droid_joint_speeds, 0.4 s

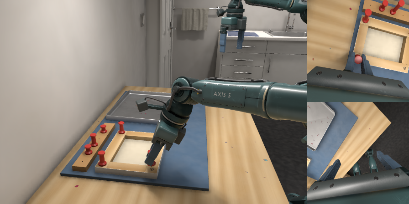R joints 141 -3 -126 52 -29 99 -137, 476 -2 265, 0 0 -100, 0 -100 0, 110. L joints 46 123 -50 116 92 -62 45, 312 575 66, 32 27 -91, 64 -77 0, 19. Torso joints 253. Base. Camera -144 966 457, 70 -61 -36, -66 -75 0

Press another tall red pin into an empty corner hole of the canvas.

[0.00, 0.00, 0.00, 0.00, 0.00, 0.00, 0.00, 0.00, -0.01, -0.02, -0.06, 0.02, -0.05, 0.06, 0.03, 1.00, 0.000, 0.000, 0.000, 0.000]
